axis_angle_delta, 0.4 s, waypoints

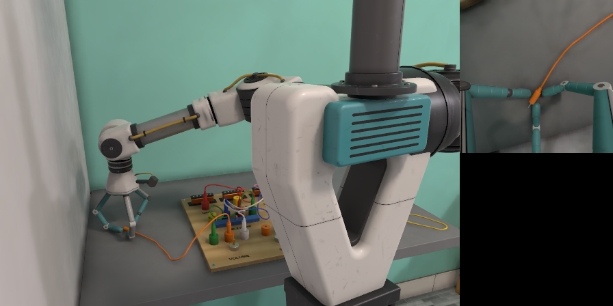R 601 199 -21, 0 0 -100, -54 84 0, 23, tips 0 -18 167, 16 9 168, -16 9 168. Base. Camera -316 320 516, 86 -40 -31, -43 -90 -1

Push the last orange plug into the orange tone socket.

position: -0.1 0.0 -0.2; rotation: 0.18 0.92 0.36 0.1; gripper: 0.9; thumb: 0.0 0.7 0.1; index: -0.8 -0.5 0.0; middle: 0.8 -0.5 0.0
base: 0.0 0.0 0.0
